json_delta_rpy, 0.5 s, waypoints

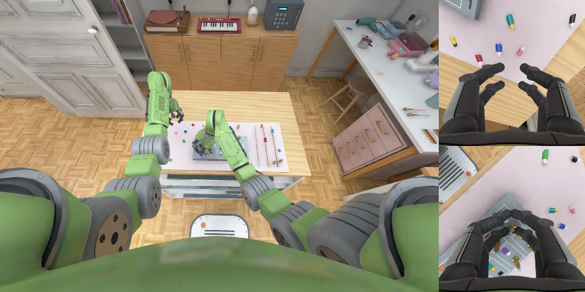R 481 111 62, -3 35 -94, 63 74 25, 0, tips 18 -8 146, 18 5 146, -18 11 147, -18 -13 146. L 638 262 103, 2 1 -100, -43 90 0, 25, tips 18 21 147, 18 -20 146, -18 -21 146, -18 20 146. Base. Camera 100 3 788, 48 1 -88, 2 -100 0

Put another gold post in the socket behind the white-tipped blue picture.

{"right": {"position": {"x": 6.7, "y": 4.9, "z": -3.8}, "rotation": {"roll": -8.7, "pitch": 10.6, "yaw": -1.8}, "thumb": {"thumb_x": 0.0, "thumb_y": 2.7, "thumb_z": -1.0}, "index": {"index_x": 0.0, "index_y": -3.7, "index_z": -1.7}, "middle": {"middle_x": 0.0, "middle_y": -7.1, "middle_z": -3.2}, "ring": {"ring_x": 0.0, "ring_y": 6.1, "ring_z": -2.2}}, "left": {"position": {"x": -0.3, "y": 0.0, "z": 0.4}, "thumb": {"thumb_x": 0.0, "thumb_y": -0.6, "thumb_z": 0.0}, "index": {"index_x": 0.0, "index_y": -0.1, "index_z": -0.1}, "middle": {"middle_x": 0.0, "middle_y": -0.1, "middle_z": 0.0}, "ring": {"ring_x": 0.0, "ring_y": 0.1, "ring_z": -0.1}}, "base": {"forward": 0.0, "left": 0.2, "turn_left": 0.0}}
